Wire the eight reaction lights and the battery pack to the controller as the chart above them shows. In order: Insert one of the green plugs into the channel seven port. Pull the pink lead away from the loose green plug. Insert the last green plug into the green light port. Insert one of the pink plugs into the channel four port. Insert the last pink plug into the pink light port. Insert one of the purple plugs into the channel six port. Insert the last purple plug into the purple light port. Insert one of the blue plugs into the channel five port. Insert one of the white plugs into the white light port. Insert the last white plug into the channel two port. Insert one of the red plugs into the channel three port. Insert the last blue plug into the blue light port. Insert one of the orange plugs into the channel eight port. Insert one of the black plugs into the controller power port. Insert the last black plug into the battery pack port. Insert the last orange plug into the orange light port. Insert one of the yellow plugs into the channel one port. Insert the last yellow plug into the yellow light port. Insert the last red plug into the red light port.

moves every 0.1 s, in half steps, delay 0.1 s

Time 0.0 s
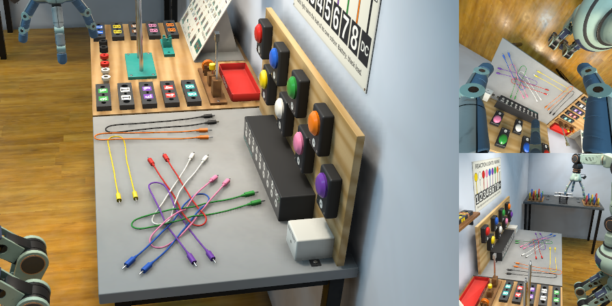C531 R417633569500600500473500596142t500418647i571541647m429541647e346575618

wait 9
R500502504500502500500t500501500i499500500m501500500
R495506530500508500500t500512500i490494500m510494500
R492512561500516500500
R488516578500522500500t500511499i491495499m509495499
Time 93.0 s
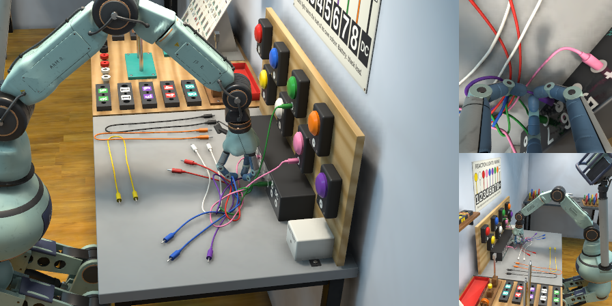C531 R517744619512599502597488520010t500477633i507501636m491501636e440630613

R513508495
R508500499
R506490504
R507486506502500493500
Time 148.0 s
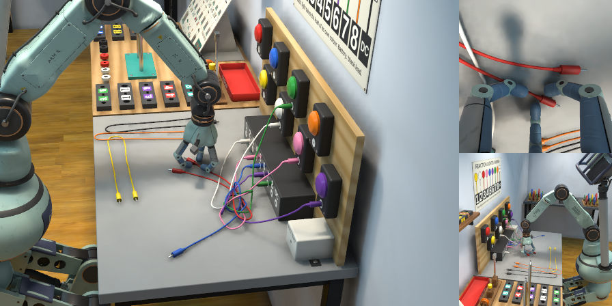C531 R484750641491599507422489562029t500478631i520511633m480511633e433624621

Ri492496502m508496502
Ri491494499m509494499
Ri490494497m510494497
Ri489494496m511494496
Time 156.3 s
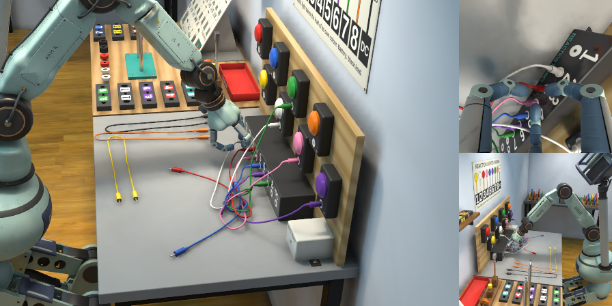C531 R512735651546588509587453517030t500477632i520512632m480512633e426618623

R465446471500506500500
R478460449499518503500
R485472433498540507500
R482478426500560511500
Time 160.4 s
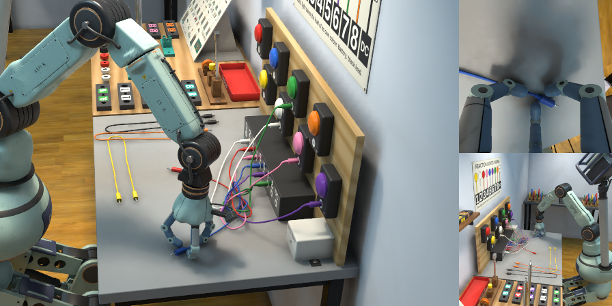C531 R484750551491599491427488433029t500478631i520512632m480511633e435627587

hold
Ri492495502m508495502
Ri491495500m509494499
Ri490495498m510494497
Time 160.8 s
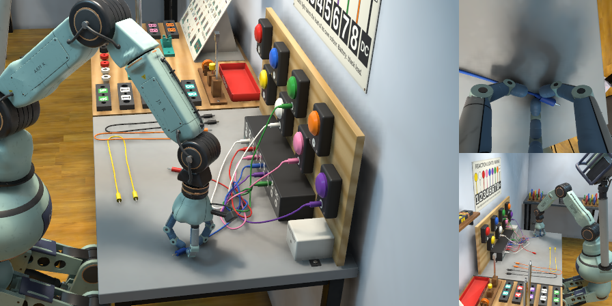C531 R484750551491599491427488433016t500478632i512506635m489506635e435627587

Ri489494497m511494496
Ri489495495m512495494
Ri488496494
hold
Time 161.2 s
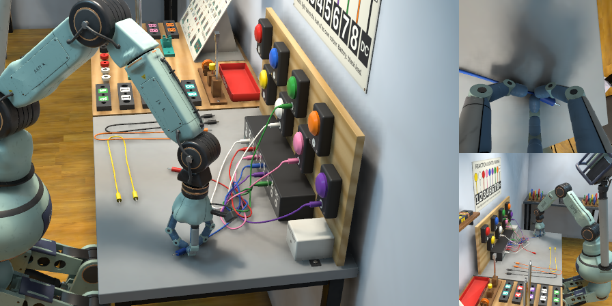C531 R484750551491599491427488433010t500477632i508502636m492502636e435627587

hold
hold
hold
R500498500
R498490501
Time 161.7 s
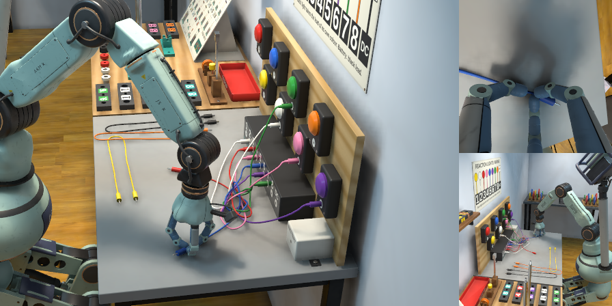C531 R484749551491599491427488433010t500477632i508502636m492502636e435627588

R498474505
R498458511500496500500
R495444526500478500500
R494434539500456500500
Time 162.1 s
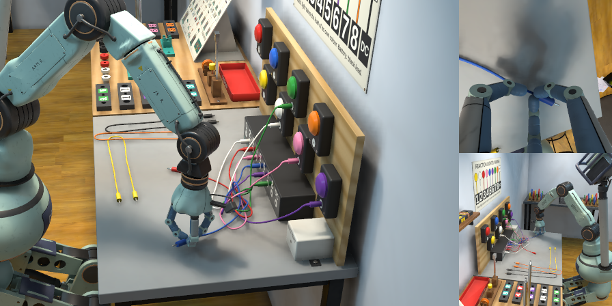C531 R483741553492599491432488428010t500477633i508501636m492501636e431622591

R492430550500438500500
R492430557501426502500
R494436562499422503500
R499442569501422502500
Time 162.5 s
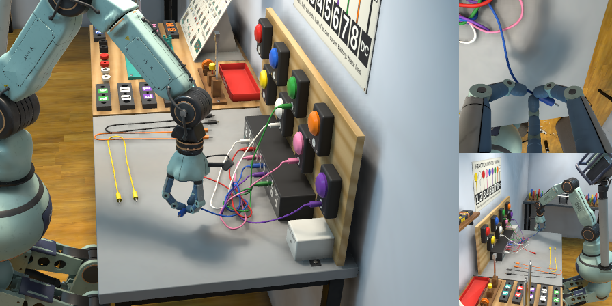C531 R482726565498599487477487403010t500477633i508501636m492501636e419612600

R501448573501424502500
R504452576501422502500
R505458578501424502500
R507458579501424502500
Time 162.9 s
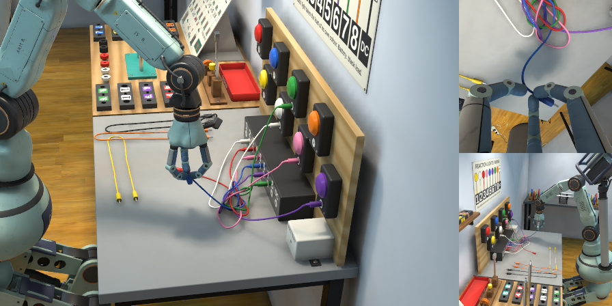C531 R482716582504599487534487407010t500477633i508501636m492501636e409607607

R508460581503424501500
R508462581503424501500
R510464580501424502500
R512466581501422502500
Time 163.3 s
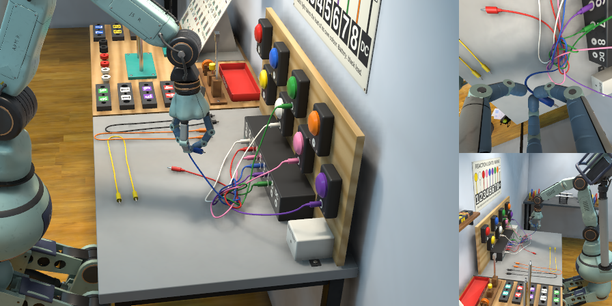C531 R484707599510599492580487441010t500477633i508501636m492501636e402604610

R515470582503422501500
R519474583503424501500
R521478582502424499500
R522480584500424500500
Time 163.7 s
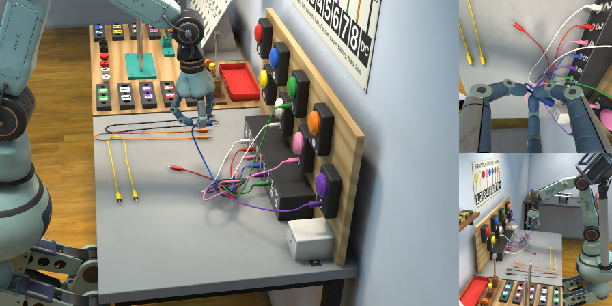C531 R488701617512599499599488495010t500477633i508501636m492501636e401604612

R522480584501424502500
R524482583503424501500
R524482583503422501500
R525482585500420500500
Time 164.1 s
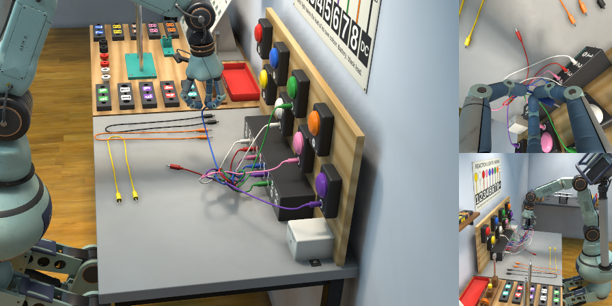C531 R493697636510599505586489550010t500477633i508501636m492501636e407606614

R525482585500422500500
R525482585503428501500
R523482586503450501500
R523482586502474499500
